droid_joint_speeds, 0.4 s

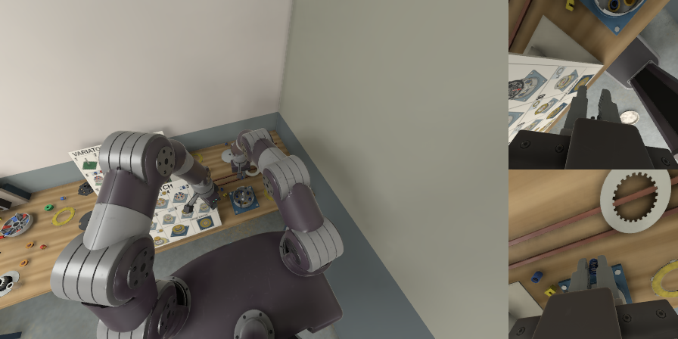R joints -5 64 28 53 0 35 14, 545 -145 918, 0 0 -100, -16 -99 0, 14. L joints -27 23 35 102 0 20 -35, 368 36 1046, 0 0 -100, -88 -48 0, 19. Torso joints 890. Base. Camera 12 -26 1755, 54 -19 -82, -34 -94 0

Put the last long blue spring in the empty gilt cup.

[-0.17, -0.80, 0.40, 0.75, -0.02, -0.35, 0.01, 0.93, 0.00, 0.00, 0.00, 0.00, 0.00, 0.00, 0.00, 0.80, 0.000, 0.000, 0.000, 0.000]
